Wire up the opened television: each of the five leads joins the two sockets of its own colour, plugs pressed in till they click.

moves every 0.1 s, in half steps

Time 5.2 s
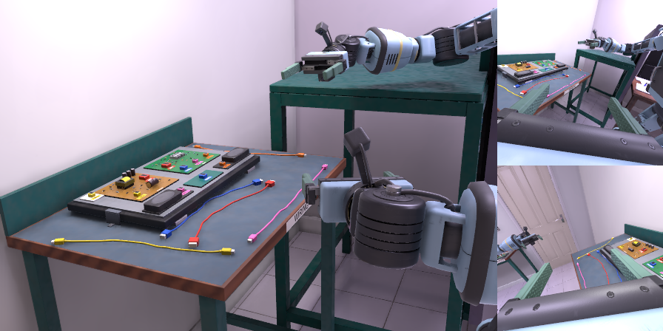C519 R527555562440516422421505562110e636548619 L530571427496511599600503503110e607566357

R500500500500500500460 L500500500500500500460
R496498495498504496460 L494504516501494493460
R487494491494508492460 L485508538504488480460
R481488487490512487460 L478514561508480465460
R476484482485518483464 L473522579511472453467
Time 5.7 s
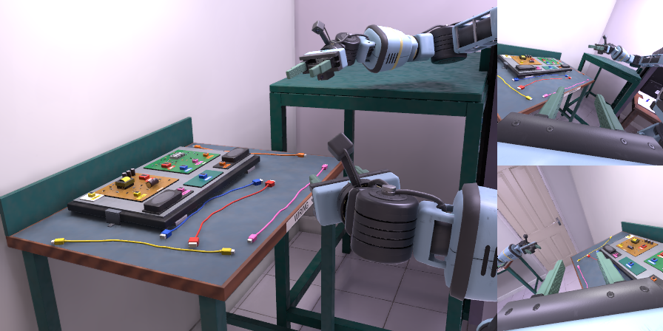C519 R523553560435516425427515567052e634546619 L526573438487508599597482514050e607569360

R473478480482522480500 L477528588516468444500
R476474478475524479500 L482532590519464436500
R480472476470524479500 L490538584521462431500
R487476477467524480500 L500540571522464428500
R499480474459524477500 L513544560522468428500
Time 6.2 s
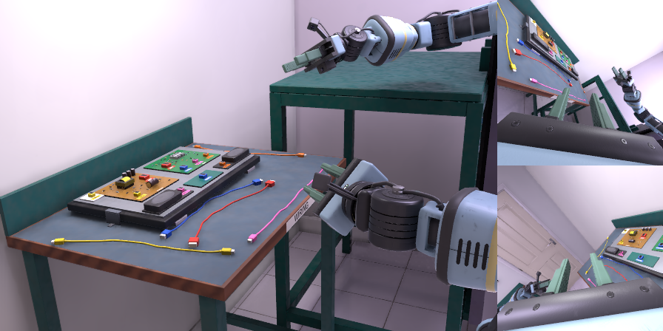C519 R518547553423512438449547572038e631537620 L522583460460506591559425531038e607574364

R511488471450524473500 L521544550522472428500
R520504473445524468500 L528544542519476427500
R529530473444524464500 L537542536518480425500
R535558475450524459500 L538532529516484426500
R539578475458524453500 L540520525515488427500
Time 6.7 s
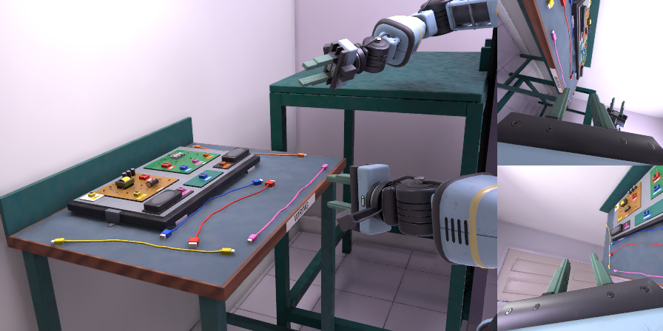C519 R526554545414514451488588546038e629526622 L531593471451522585490402519038e596563360

R541590474466524450500 L537510518510492431500e439434493
R544604471475526446500 L531502514505494438500e445436499
R547608469485526443500 L525498511498492448500e449438504
R551610468494526443500 L522502505490490454500e455442508
R559612470504526441500 L524516500480488456500e458452513
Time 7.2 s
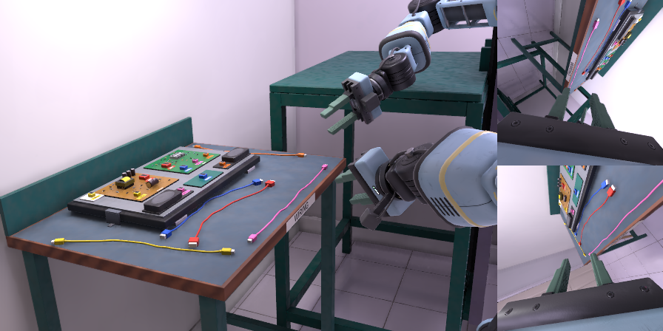C519 R539583537420552468545585526038e620524618 L539595473460545580441421516038e581546359

R569604473512526439500 L526526495474484457500
R576592478519526441500 L530536488466478454500
R584578485527528444500 L537544481454472453500
R590554494533532447500 L544544480449472456500
R599532500536536450500 L547538478443472458500
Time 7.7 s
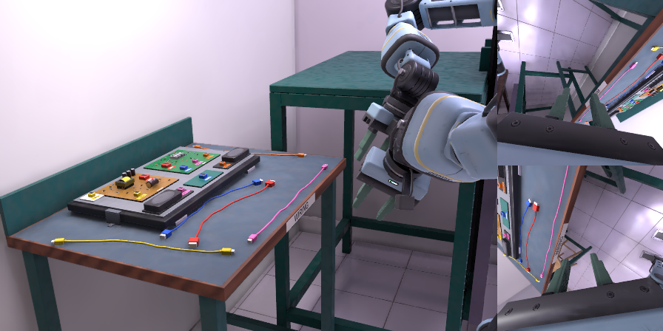C519 R563604533455589504587543522038e599522603 L549605469474585545410461521038e569539368

R604506507533542456500 L547524478437472465500e433494588
R613486507526550461500 L550508479433474469500e429490608
R617474505515554466500 L550490484432480477500
R613474501504556470500e497512495 L546472485433484483500e443478628
R598476498495550476500e510510511 L537458489438488489500e457468621
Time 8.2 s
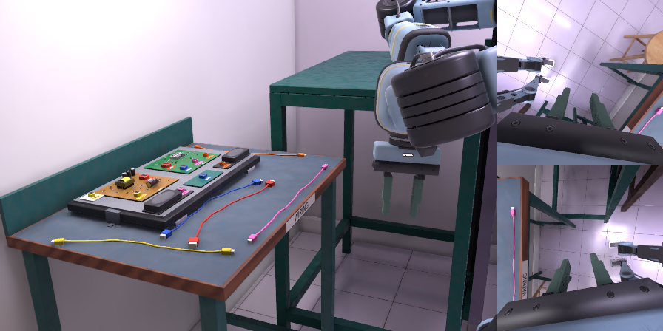C519 R594599535496595531598510482038e591524592 L562603463493598482401495515038e552536396

R577480495493540481500 L527458492449492495500e471472599
R555486494493530485500 L518466496464494499500e483472572
R531492495494518492500 L510478498478496501500e491472546
R514496498497510497500 L504488498489498501500e494478525
R505500497499504498500
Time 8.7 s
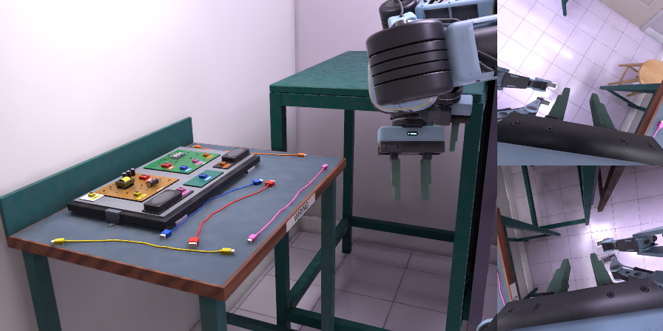C519 R605597535510596526593500463038e594525596 L566596462495591458401500512038e547528414

hold
R497498499
hold
B502500500
B508500500
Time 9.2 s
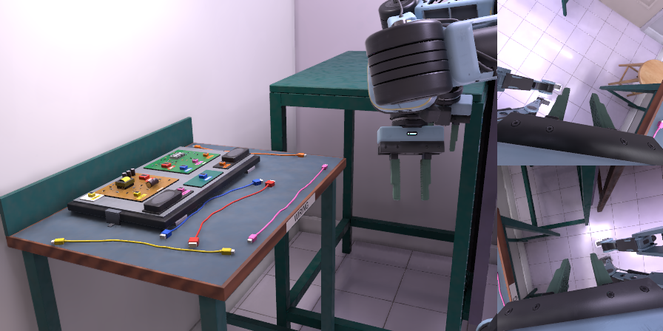C519 R604596535510596526593500463038e593526595 L565596462495591458401500512038e546528414

B517500499
B527500498
B536501498
B543501498
B551501498
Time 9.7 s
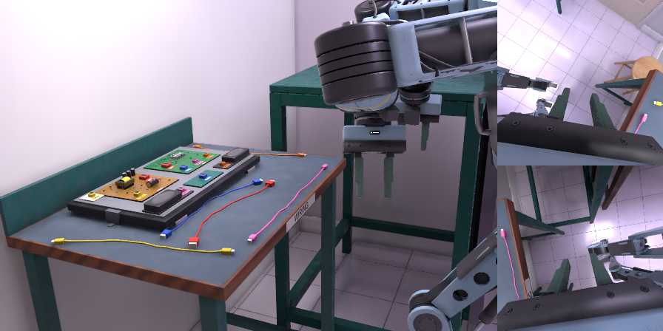C519 R586596539511596526593500462038e578526599 L547596467495591459401500512038e530528418

B556501498
B561501497
B565501497
B567501497
B567501497
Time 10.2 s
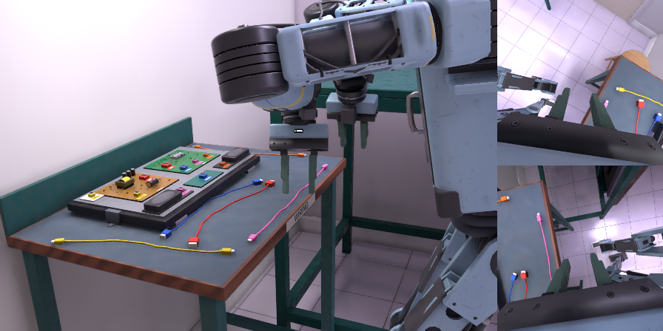C519 R552596548511596526592500462038e546526608 L512596476495591459401500513038e496528427

B567501496
B565501496
B561500497
B557500498
B552501498
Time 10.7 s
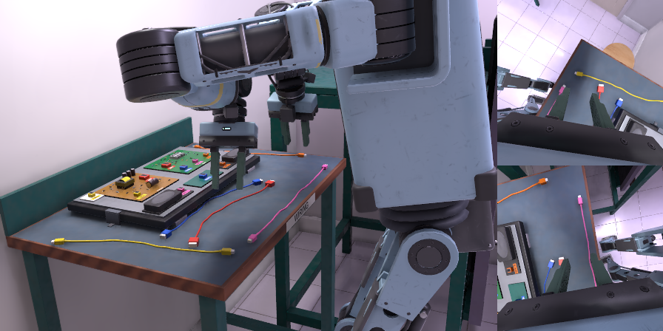C519 R519596557511596526592500460038e513526617 L479596486494591459401500514038e461528437

B544501498
B537501498
B528501498
B519500499
B510500500
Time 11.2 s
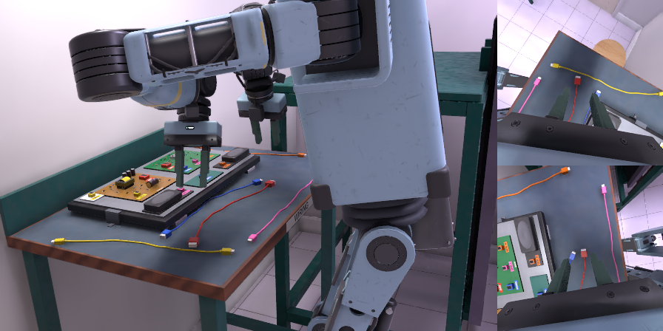C519 R504596561512596526592500460038e496526622 L462596490494591459401500515038e442528442

hold
hold
R500498491505502497500 L505516506492498502500e499498531 B500500500
R496502486511506495500 L503536516482496504500e499500564
R497520495518510492500 L501556513471492505500e505514588
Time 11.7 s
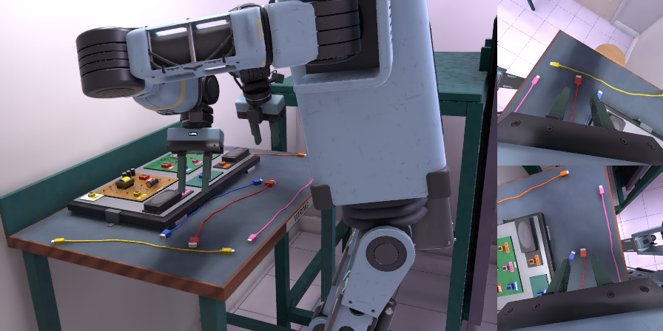C519 R503597559515594531590500457038e492526619 L463602492494586450401500513038e442528449

R503534503524514489500 L502568504460488505500e515524599
R507534506522512490500 L503560492462490504500e517530580
R506526508515508491500 L502544486473494504500
R504518505508506494500 L500528487487496501500
R501508502 L499514494496498500500
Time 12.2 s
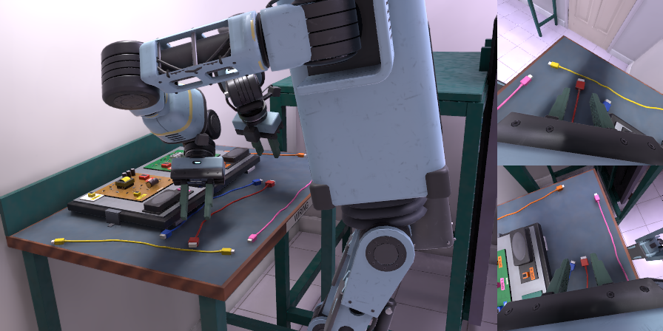C519 R505604561525587543586500449038e488532611 L463614490496571430400500505038e445536466

R501504502 L499506498
R501502502500500500500
L500500500
hold
L498502496
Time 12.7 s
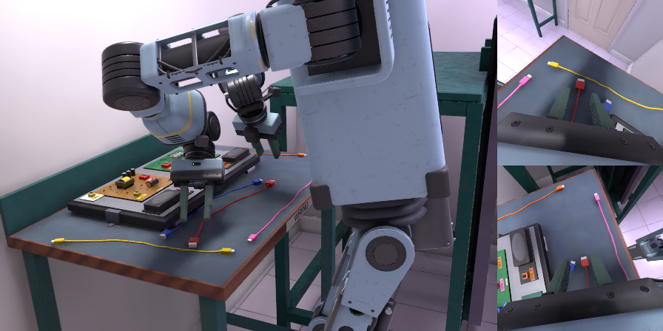C519 R505605561525587543586500449038e488533611 L463615490496571429400500505038e445536466

L500516485
L500530471
L498532468498500501500
L497526470
L498518481
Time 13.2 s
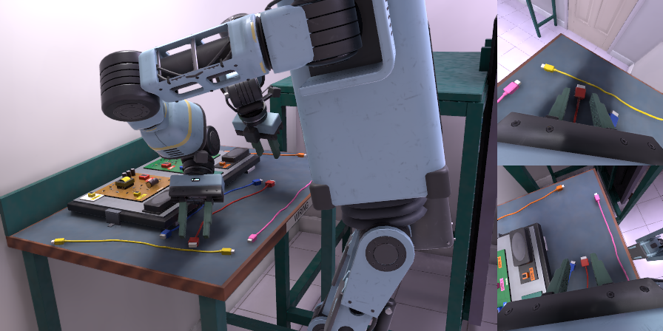C519 R505605561525587543586500449038e488533611 L463622483496570429400500505038e445540462

L499510489
hold
L501502497
L500500500500500500462
L500500500
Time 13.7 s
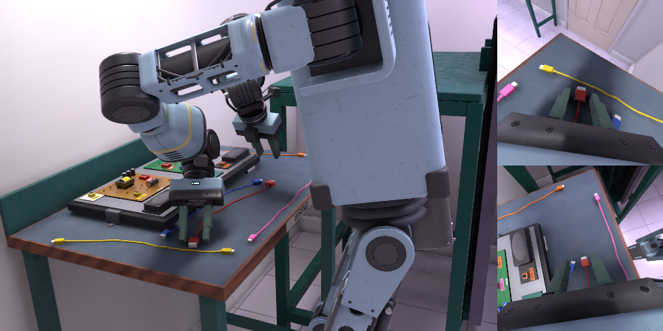C519 R505605561525587543586500449038e488533611 L463623482496570429400500505030e445540461

hold
hold
hold
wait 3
R497508495 L500492500517506499500
R492516488 L500484500536512497500
